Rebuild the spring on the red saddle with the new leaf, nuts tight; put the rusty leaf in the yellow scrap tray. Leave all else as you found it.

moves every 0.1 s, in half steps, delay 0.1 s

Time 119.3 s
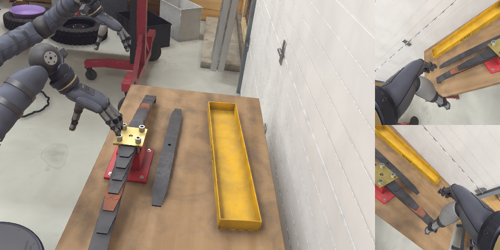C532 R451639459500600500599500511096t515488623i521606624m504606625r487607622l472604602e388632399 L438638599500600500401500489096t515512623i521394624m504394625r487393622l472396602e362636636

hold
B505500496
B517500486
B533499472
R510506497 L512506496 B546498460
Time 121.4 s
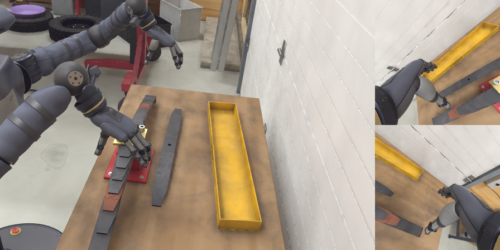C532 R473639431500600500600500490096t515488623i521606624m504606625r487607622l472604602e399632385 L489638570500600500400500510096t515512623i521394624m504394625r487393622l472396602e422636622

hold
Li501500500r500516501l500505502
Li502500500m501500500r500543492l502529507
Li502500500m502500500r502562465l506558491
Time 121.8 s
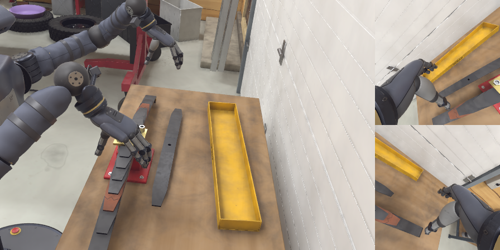C532 R472639431500600500600500490096t515488623i521606624m504606625r487607622l472604602e399632385 L489638570500600500400500510096t515512623i522395624m504394625r487413622l472405606e422636622

Lr503548448l507558463
Ll505532455
Lr501503480l501507467
Lr500500495l500500489
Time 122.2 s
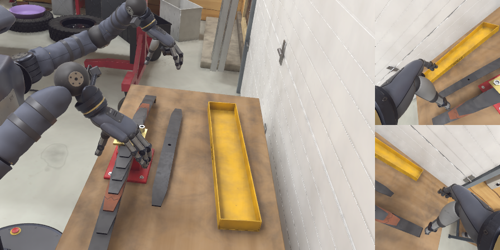C532 R472639431500600500600500490096t515488623i521606624m504606625r487607622l472604602e399632385 L489638570500600500400500510096t515512623i523394624m506394625r490461570l479461564e422636622

Lr500499496l500500495
hold
Ri501500500m501500500r500484501l500495502 Lr500500498
Ri502500500r500456492l502471507 Lr500500499
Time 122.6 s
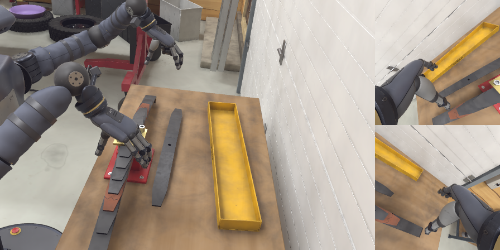C532 R472639431500600500600500490096t515488623i521606624m504606625r487603622l472603603e399632385 L489638570500600500400500510096t515512623i523394624m506394625r490460567l478461560e422636622

Ri502500500m502500500r502438465l506442491
Rr503453448l507442463
Rr502479458l505468455
Rl501493470
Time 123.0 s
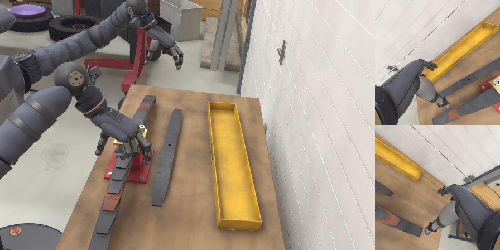C532 R472639431500600500600500490096t515488623i523606624m506606625r490540572l479538568e399632385 L489638570500600500400500510096t515512623i523394624m506394625r490460566l478461560e422636622

Rl500500490
Rr500500498l501500498 L500500500500502500500t500498501i501504501m500502500
R489496496r500500498l501500498 L497510495500516500500t500490501i501514501m500511500
R475494490r500500498 L492526488500534500500t500489501i500514501m500512500
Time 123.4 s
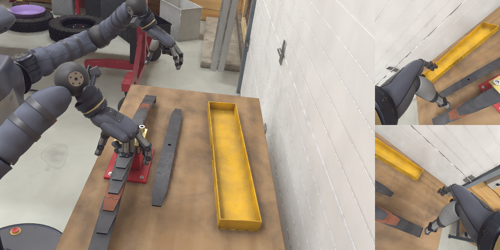C532 R472639431500600500600500490096t515488623i523606624m506606625r490540569l479539563e399632384 L489638570500600500401500514095t515509624i524401626m506397625r490460566l478461560e422637622

R452494481r500500498l500500498 L485550479500564500500t500486501i500511500m500512500
R435498473l500500498 L480570470500590500500t500488500i500511500m500512500
R438508475r500501499 L474582457500602500500t500488500i500511500m500512500
R457518481r500501499 L468586446498606501500t500488500i500511500m500512500
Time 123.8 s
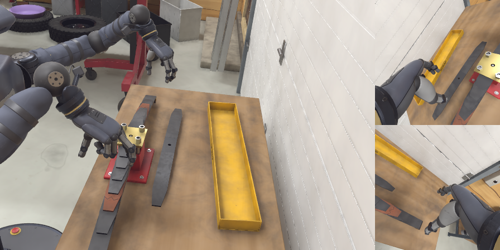C532 R459639426501600500599499490096t515488623i523606624m506606625r490540567l479539560e390634379 L484654562500600501432499574059t515491624i524419626m506416625r490460566l478461560e420646626

R478518488l500500499 L464588438498608501500t500489500i500512500m500512500e516542487
L461588432498608501500t500490500i500505500m500512500
L458574430500608500500t500491500i500506500m500505500
L457554428500610500500t500498500m500504500
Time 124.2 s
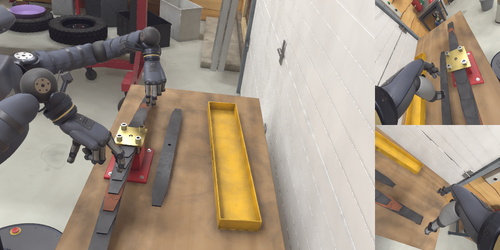C532 R458641425500600500600500490096t515488623i523606624m506606625r490540566l479539560e387636377 L475671548500600501505499600036t515479625i524428626m506427625r490460566l478461560e425655620

L458530427500608500500t500497500
R499500498 L458512427500608500500t500494499i500505499m500506499r500500499
L457502428500608500500t500499500i500501500m500501500r500500499e559476405
L457500428500608500500t499500500i500499500r499500500e548444413
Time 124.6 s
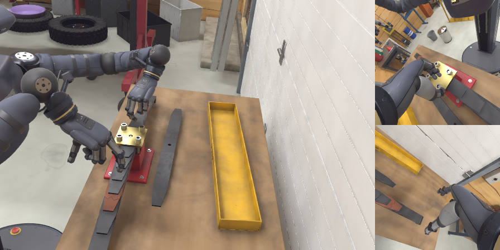C532 R458641425500600500600500490096t515488623i523606624m506606625r490540566l479539560e387636377 L468674534500600500568500573029t515475624i524432625m506431625r490460566l478461560e438656601

L459498433500608500500t500502500i500498500r500500501e536422412
L463498440500608500500e528414410
L470500450500606500500e518414408
L475502459500602500500e505404412
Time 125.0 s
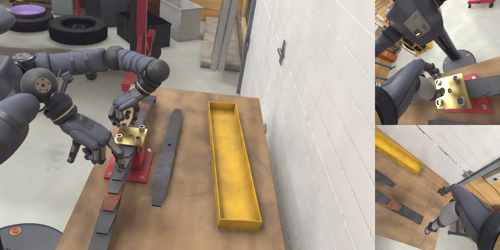C532 R457640425500600500600500490096t515488623i523606624m506606625r490540566l479539560e387635377 L460673521500600500600500503032t515477624i524430625m506430625r490460566l478461560e445639582

L481518471500582500500e499430431
L489536483498556501500e500468455
L496546493498532501500e502494477
L500544500e500496491
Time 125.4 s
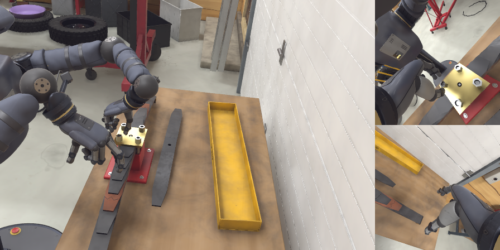C532 R457641425500600500600500490096t515488623i523606624m506606625r490540566l479539560e387636377 L457680516500600500591500459032t515477624i524430625m506430625r490460567l478461560e445630572

L500532500e499498498
L500516500e500500500
L500506500
hold
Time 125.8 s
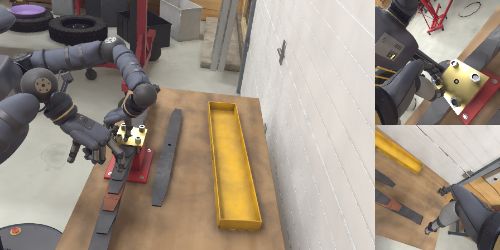C532 R457641425500600500600500490096t515488623i523606624m506606625r490540566l479539560e387636377 L457684516500600500591500458032t515477624i524430625m506430625r490460567l478461560e445629572

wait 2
Lt500498500i500502500m500503500
Lt500495500i500504500m500505500
Li500504500
Lt500496500i500505500m500505500
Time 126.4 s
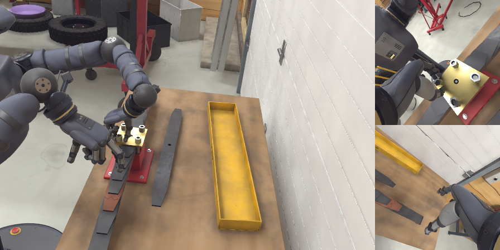C532 R457641425500600500600500490096t515488623i523606624m506606625r490540566l479539560e387636377 L457684517500600500591500458026t515474624i524432625m506433625r490460567l478461560e445629572

Lt500496500i500505500m500505500
Li500505500m500505500
Lt500496500i500505500m500505500
Lt500496500i500505500m501500500
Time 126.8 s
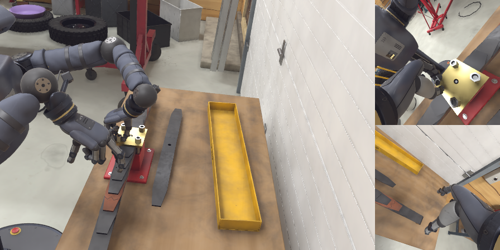C532 R457641425500600500600500490096t515488623i523606624m506606625r490540566l479539560e387636377 L457684517500600500591500458017t515470624i524438625m506438626r490460567l478461560e445629572

Lt500499500i500501500m500502499
L500500500t501488496i499505498m500507497r500500498l501499499
Lt502480493i498509496m499511495r500500497l501500497
Lr500500497l501500497
Li498510497m500510496r500500497l501500497
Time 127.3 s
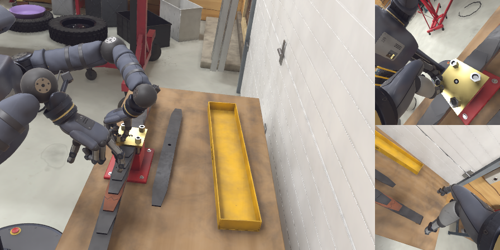C532 R457641425500600500600500490096t515488623i523606624m506606625r490540566l479539560e387636377 L457685516500600500591500458012t516468624i524440625m506441625r490460564l479461558e445629572

L500498500500490500500r500500497l501500497
L500498500500478500500r500500497
L500498500500462500500r500500497l500500498
L500498500500446500500e495500534
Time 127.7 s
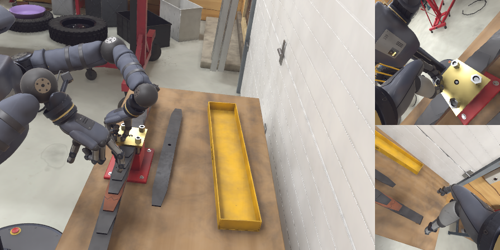C532 R457641425500600500600500490096t515488623i523606624m506606625r490540566l479539560e387636377 L457684516500600500595500468012t515468624i524440625m506441625r491460561l480461554e445630574

L500498500500436500500t502480493i498511496r500499497l500499498
L501498502500432500500t502479492m499510495e489494548
L501500502500432500500t503476491i497513495m499512495
L498500501500434500500t504475490m499512494r499499499l500499499
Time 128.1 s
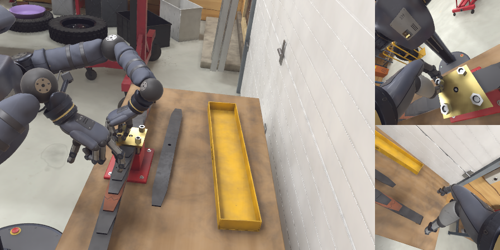C532 R457641425500600500600500490096t515488623i523606624m506606625r490540566l479539560e387636377 L457684516500600500599500514011t515467624i524440625m506441625r491460558l479460552e443630583

L498498501500434500500t504474490i497514495m500513494r499499499e480492557
L499498503499434498500t503479493i498511496m500509496
L499498503499434498500t503480493r500499499l500499499e473486558
L499500503500432500500t503478491i498512495m499511495
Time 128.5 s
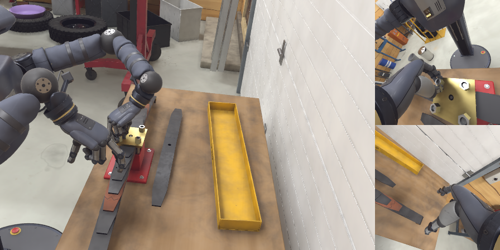C532 R458641425500600500600500490096t515488623i523606624m506606625r490540566l479539560e387636377 L457684516500600500581500559011t515467624i524440625m506441625r490459557l479459552e438628595

L498500501500432500500t504475490i498514495m499512494r500499499e468482552
L498500501500434500500t504474489i497514494r500499499
L498498501500448500500
L498498501499464498500i497515494e479482524
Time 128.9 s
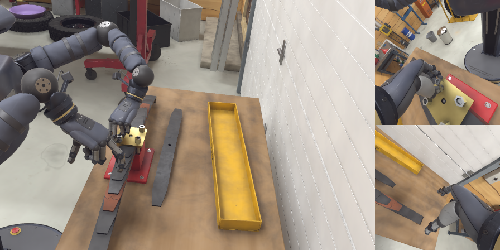C532 R458641425500600500600500490096t515488623i523606624m506606625r490540566l479539560e387636377 L457684517499600500544500590011t514467624i524440625m505442625r490458556l478458551e432625605

L498500501499480498500t504480493i498512496m501509496
Lt504483494i499511496m501507497
Lt504481493i498512496m501508496
Lt503478492i498513495m500510495
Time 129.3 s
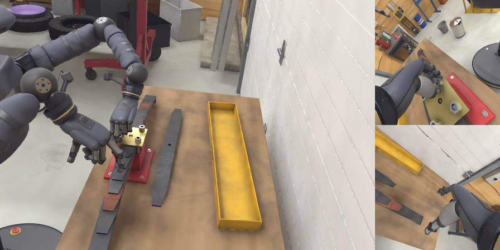C532 R458641425500600500600500490096t515488623i523606624m506606625r490540566l479539560e387636377 L457684516500600500532500595011t515467624i524440625m506442625r490457556l478458551e430623606

L496500502501500502500t504475490i497515494m499511494
L496500502501488502500t503477491i497514495m499510495
L498498501500470500500t503479492i497513495
L498498501502448499500t504480492m501509496e471460514
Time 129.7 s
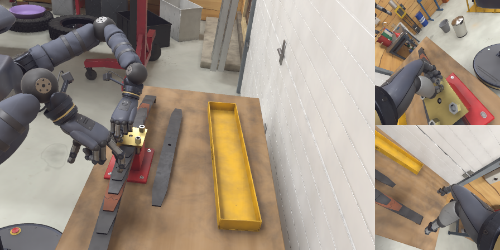C532 R458641425500600500600500490096t515488623i523606624m506606625r490540566l479539560e387636377 L457684517500600500522500598011t515467624i524440625m505442625r490457556l478458551e429622608

L498500501502430499500t504482494i498511496m501507497e463450515
L497500499500424500500
L497500499500426500500t503481493i497512496m499508496
L496500497500428500500i497511496
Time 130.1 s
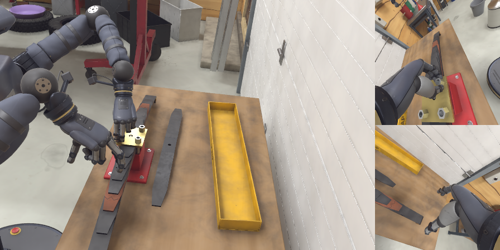C532 R458641425500600500600500490096t515488623i523606624m506606625r490540566l479539560e387636377 L457684517500600500470500595011t515467624i524440625m506442625r490457556l478458551e421608608

L496500497500436500500
L497498499500448500500t504482494m500507497e454402418
L498498501502456499500e468438438
L497500499502458499500e483466457
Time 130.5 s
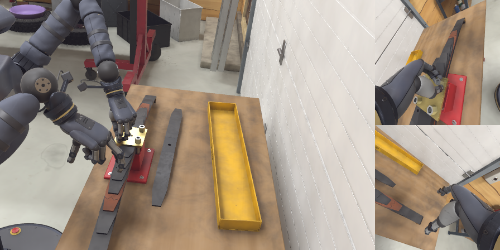C532 R458641425500600500600500490096t515488623i523606624m506606625r490540566l479539560e387636377 L457684517500600500435500576011t515467624i523440625m505442625r490457556l478458551e412589593

L497500499502458499500e497486477
L497500499501448502500e514506493
L499500498500426500500e534524496
L499500498502408499500e550536484
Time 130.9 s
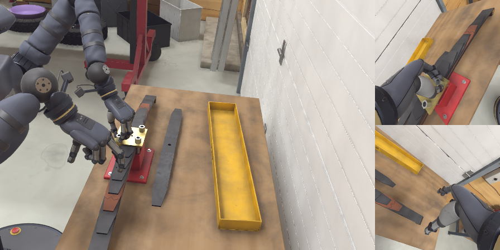C532 R458641425500600500600500490096t515488623i523606624m506606625r490540566l479539560e387635377 L457684517499600500410499544011t515467624i523440625m505442625r490457556l478458551e414590591

L499500498502396499500e559536457
L499500498500390500500
L500500496500386500500
L500498496502386499500e538520407
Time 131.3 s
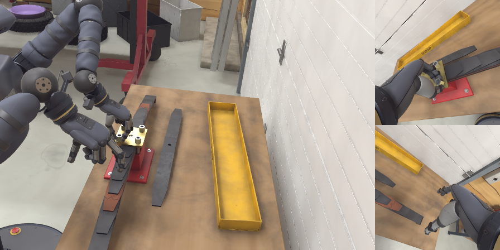C532 R457641425500600500600500490096t515488623i523606624m506606625r490540566l479539560e387636377 L457684517500600499405500468011t516467624i523440625m505442625r490457556l478458551e423593577

L500498496503388501500e562560437
L501500497501388502500e556564447
L502500499501388502500e530536440
L501498497501390502500e512516440
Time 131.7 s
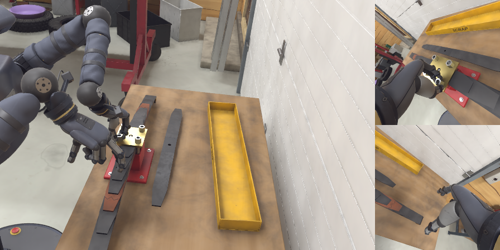C532 R457641425500600500600500490096t515488623i523606624m506606625r490540566l479539560e387636377 L457684516500600500467500405011t515467624i523440625m505442625r490457556l478458551e432602564

L501500497501400502500
L502500499501412502500e496500457
L500500500501422502500e466466437
L500500500500434500500e450454422
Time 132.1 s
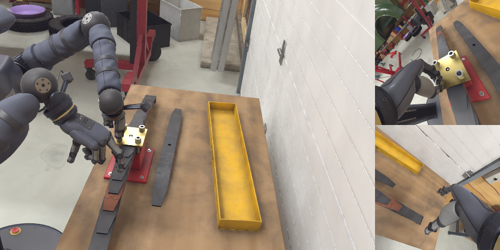C532 R458641425500600500600500490096t515488623i523606624m506606625r490540566l479539560e387636377 L457684516500600500529500404011t515467624i523440625m505442625r490457556l478458551e430601553

L502498499500450500500e457466437
L502498499498474501500
L502500499498492501500t502484494m500505498
Lt502482494i498512496m500506498
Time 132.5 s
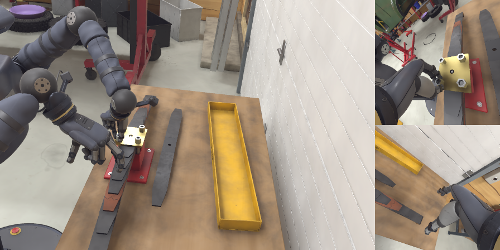C532 R457641425500600500600500490096t515488623i523606624m506606625r490540566l479539560e387636377 L457684516500600500545500410011t515467624i523440625m505442625r490457556l478458551e425596545

hold
L500500500500502500500t502489497i499507498m500504499
L500500500500506500500t500498500i500502500m500501500
L500500500500512500500t500502500i500499500m500499500e504502507
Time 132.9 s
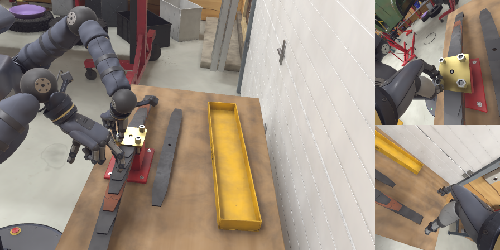C532 R457641425500600500600500490096t515488623i523606624m506606625r490540566l479539560e387636377 L457684516500600500543500410012t515468624i524439626m505442626r490457556l478458551e425596545

L500500500500520500500t500503500i500498500m500497500e508504516
L500500500500532500500t500503499i499497499m500496499e514508527
L500502500500550500500t500505500i500495500m500492500r500501501l500501501e519512537
L500500500500570500500i500495500r500503503
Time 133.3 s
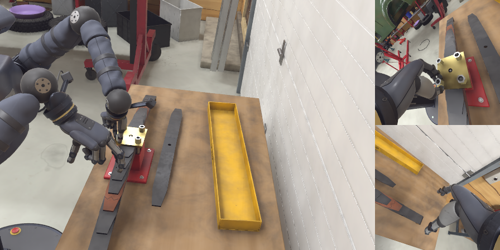C532 R457641425500600500600500490096t515488623i523606624m506606625r490540566l479539560e387636377 L457684516500600500520500402020t515471624i523435625m505437625r490458556l478458551e428598550

L498500501500592500500i500497500m501495500r500502506l501502505e507498548
L496498502500608500500r500501504l500501504e511504566
L498500501500614500500m501500500r500500503l501502504e516514584
L501500502500616500500r500499504l501502503e517526597
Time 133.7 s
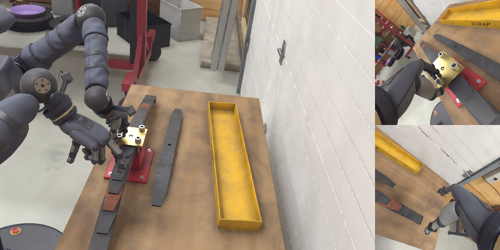C532 R457641425500600500600500490096t515488623i523606624m506606625r490540566l479539560e387636377 L457684516500600500448500414027t515474624i523432625m506432625r490460561l478460555e430599564

L501500502500616500500l501501503
L501500502499616498500r500499503
L500498500499616498500r500500502
L498498501500614500500l500499501e479530618
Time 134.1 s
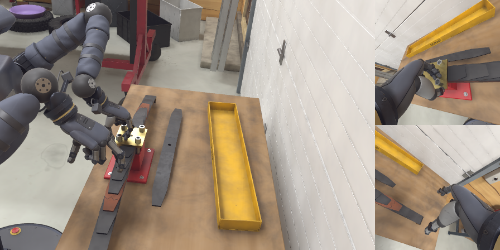C532 R457641425500600500600500490096t515488623i523606624m506606625r490540566l479539560e387636377 L457684516500600500401500483027t515474624i523432625m506432625r490459565l479462558e429604586

L501500502500610500500
L502500504500604500500e473544601
L502502504498594501500
L503500501498582501500
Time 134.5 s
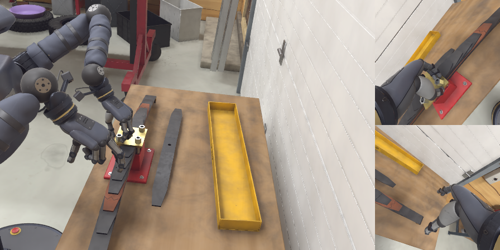C532 R457641425500600500600500490096t515488623i523606624m506606625r490540566l479539560e387636377 L456684517500600501417499556027t515474624i523432625m506432625r490459566l479461559e424613607

L503500501498576501500e489534539
L503500501500574500500
L504500500499574498500e515572526
L502500499499576498500e528598520
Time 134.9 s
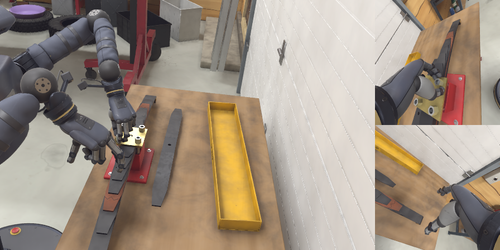C532 R457641425500600500600500490096t515488623i523606624m506606625r490540566l479539560e387636377 L457684516500600500458500591027t515474624i523432625m506432625r490459566l479461559e424623614

L501502502500582500500e537614502
L501500502500592500500e543608478
L503502501500602500500
L502500499500610500500
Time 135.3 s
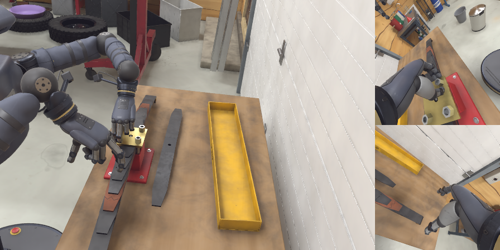C532 R458641425500600500600500490096t515488623i523606624m506606625r490540566l479539560e387636377 L457684517500600500522500598027t515474624i523432625m506432625r490459566l479461559e433643611

L501500497500616500500
L501500497500618500500e549510406
L501500497500618500500e542488400
L499500498502616499500
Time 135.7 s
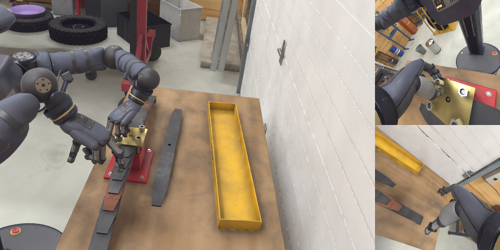C532 R458641425500600500600500490096t515488623i523606624m506606625r490540566l479539560e387635377 L457684517499600499588501548027t515474624i523432625m506432625r490459566l479461559e443646592

L499500498501616497500e526468401
L501500497501618497500e512428409
L499498498503618496500e497396414
L500498500503616496500e490412427
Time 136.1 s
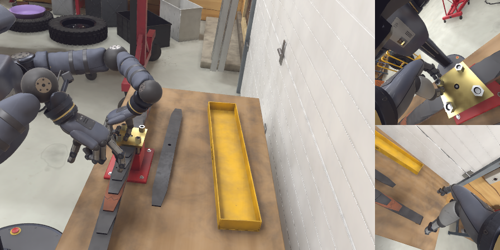C532 R458641425500600500600500490096t515488623i523606624m506606625r490540566l479539560e387636377 L457684516500600499594500465027t515474624i523432625m506432625r490459566l479461559e446634573

L500498500502602499500e488440446
L500500500500580500500e490460467
L501500502500550500500
L501500502500522500500
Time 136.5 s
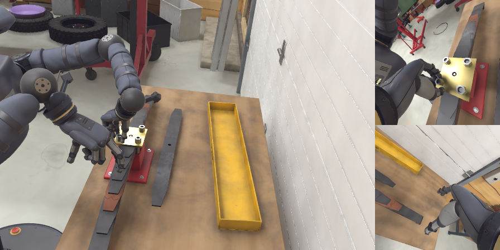C532 R457641425500600500600500490096t515488623i523606624m506606625r490540566l479539560e387635377 L457684516500600500558500419027t515474624i523432625m506432625r490459566l479461559e444624565

hold
hold
L500500500500494500500t500496500i500504500m500505500
L500500500500490500500i500505500
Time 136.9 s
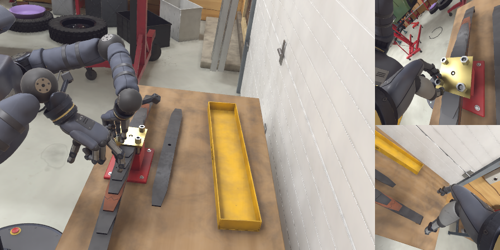C532 R457641425500600500600500490096t515488623i523606624m506606625r490540566l479539560e387636377 L457684516500600500557500418025t515473624i523433625m506433626r490459566l479461559e444624565

L500500500500488500500t500496500i500505500m500506500
L500500500500488500500t500496500i500505500m500506500e498496501
L500498500500488500500t500496500i500505500m500506500
L500498500500488500500t500501500i500505500m500501499
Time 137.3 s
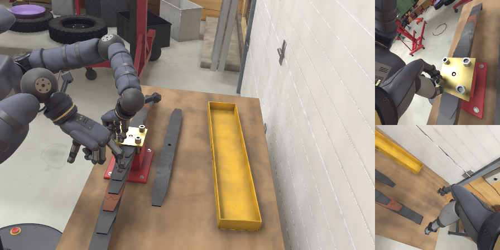C532 R457641425500600500600500490096t515488623i523606624m506606625r490540566l479539560e387636377 L457684516500600500564500423015t515469625i524439626m507439626r490459566l479461559e444624565

L500500500500478500500t500496499i500502499m500504498
L500500500500460500500t501488497i499505498m499507497r500500498l500500498
L500500500499430498500t502485496i499506498m499508497r500500497e500504527
L501500502499402498500i499506498l501500497e497500547
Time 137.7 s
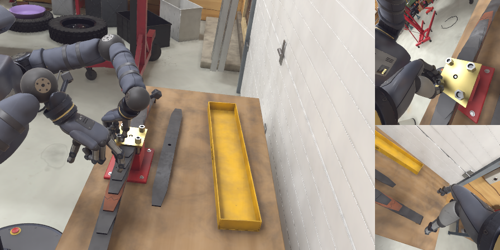C532 R458641425500600500600500490096t515488623i523606624m506606625r490540566l479539560e387636377 L457684516500600500584500446013t515468624i524440625m506441626r490459564l479461558e444625568

L501500502498388501500t502486496i499507498m500508497r500500497e492498564
L499500503498386501500t502485495i499508497r500500497l501499498
L499500503500386500500t502483494i498509497m500509496l500500498
L499500503500384500500t502481494i498509497m499510496r499500497l500500498e476520604
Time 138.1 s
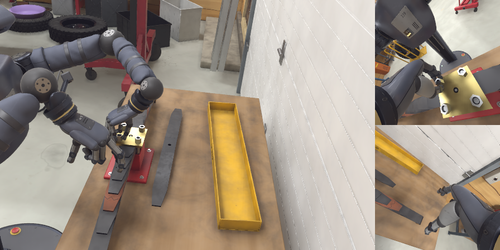C532 R457641425500600500600500490096t515488623i523606624m506606625r490540566l479539560e387635377 L457684516500600501597500526013t515468624i524441625m506441626r491459561l479460555e441625584

L499500503500384500500t502480493i498509497m499511495l500500498
L499498503497386499500r500499497l500499498
L498500501499386498500t503480493l500499498
L498500501499386498500e440456568
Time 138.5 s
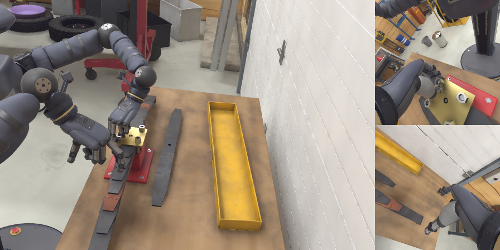C532 R457641425500600500600500490096t515488623i523606624m506606625r490540566l479539560e387635377 L457684516500600501545499589012t515468624i524440625m506441625r490459558l479459552e433626604

L498498501499394498500r500499498l500499499
L498498501500404500500t502482494m500509496l500499499e444418517
L497500499498420501500t502480493i498510496r499499499
L497498499499440498500r499499499
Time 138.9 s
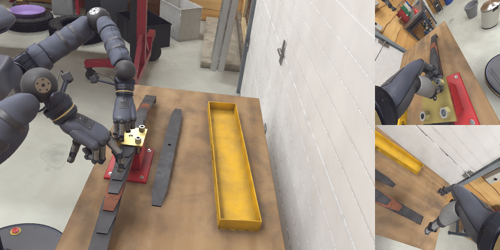C532 R457641425500600500600500490096t515488623i523606624m506606625r490540566l479539560e387636377 L457684517499600500476500597012t515468624i524441625m506441625r490458556l478458551e422610608

L497498499500454500500m500510496e464420460
L497500499502460499500
L497500499502462499500
L497500499500462500500e467436440
